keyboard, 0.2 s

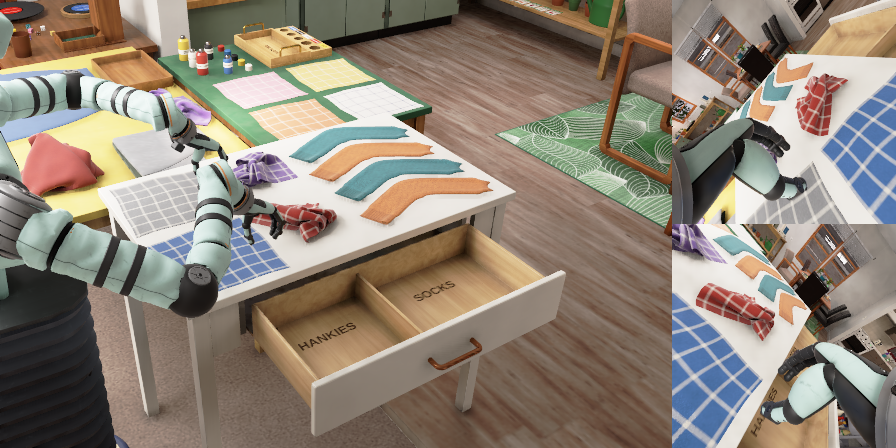R -144 900 1316, 2 100 1, 84 -2 55, 40, tips 13 13 104, 18 66 105, 4 65 105. L -287 867 1534, -1 100 0, -84 -1 -54, 40, tips 12 -13 104, 18 -65 105, 4 -66 105. Base. Camera 1853, 1 55 84, 100 -2 0

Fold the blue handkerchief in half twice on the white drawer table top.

R> d5 f12 w7 j1 L> d14 f26 s6
